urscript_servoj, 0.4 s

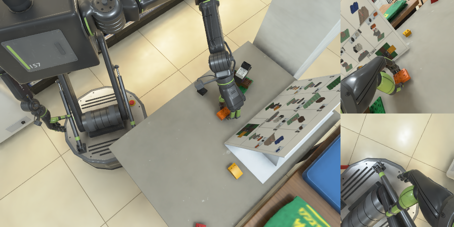R joints -45 13 -6 76 -133 23 -129, 8 -187 380, 2 78 -63, 27 -61 -74, 96, tips 15 -12 123, 21 106 124, 4 106 125, -13 107 122, -28 104 102. L joints 75 106 -102 109 58 -31 42, 339 551 762, 1 0 -100, -95 -32 -1, 26, tips 15 -26 124, 24 -67 125, 6 -67 125, -10 -41 62, -21 -39 56. Torso joints 315. Base. Camera 650 244 1624, -39 10 -92, 29 96 -2
servoj([-0.7887, 0.2224, -0.1084, 1.3292, -2.3238, 0.3940, -2.2602]) # right
rq_move(0) # right
set_thumb([0.015, -0.012, 0.123]) # right
set_index([0.021, 0.106, 0.124]) # right
set_middle([0.004, 0.106, 0.125]) # right
set_ring([-0.013, 0.107, 0.122]) # right
set_little([-0.028, 0.104, 0.102]) # right
servoj([1.3049, 1.8518, -1.7767, 1.9106, 1.0121, -0.5432, 0.7375]) # left
rq_move(185) # left
set_thumb([0.015, -0.026, 0.124]) # left
set_index([0.024, -0.067, 0.125]) # left
set_middle([0.006, -0.067, 0.125]) # left
set_ring([-0.010, -0.041, 0.062]) # left
set_little([-0.021, -0.039, 0.056]) # left
set_torso([0.315])
set_base([0.000, 0.000, 0.0000])

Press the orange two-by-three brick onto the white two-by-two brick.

servoj([-0.7932, 0.2212, -0.1047, 1.3374, -2.3295, 0.3986, -2.2563]) # right
servoj([1.3360, 1.8914, -1.7036, 1.9438, 1.1142, -0.6301, 0.6405]) # left
rq_move(225) # left
set_thumb([0.017, -0.047, 0.118]) # left
set_index([0.023, -0.056, 0.123]) # left
set_middle([0.006, -0.056, 0.121]) # left
set_ring([-0.010, -0.041, 0.058]) # left
set_little([-0.021, -0.040, 0.054]) # left
set_torso([0.314])
set_base([0.000, 0.000, -0.0001])
